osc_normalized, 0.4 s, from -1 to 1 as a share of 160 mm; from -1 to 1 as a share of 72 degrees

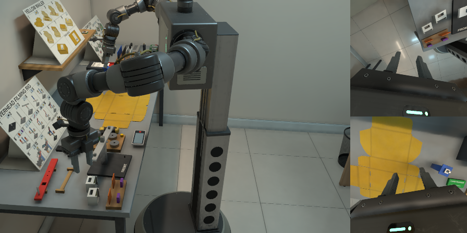R 402 -599 201, 26 5 -96, 18 -98 0, 56. L 460 460 268, 1 0 -100, -74 -67 0, 43. Base. Camera 338 1418 1002, -16 -85 -50, -99 16 4

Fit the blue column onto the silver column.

[-0.135, -0.542, -0.045, -0.008, -0.047, -0.344, -0.02, 0.000, 0.000, 0.000, 0.000, 0.000, 0.000, 0.22, 0.000, 0.000, 0.000]
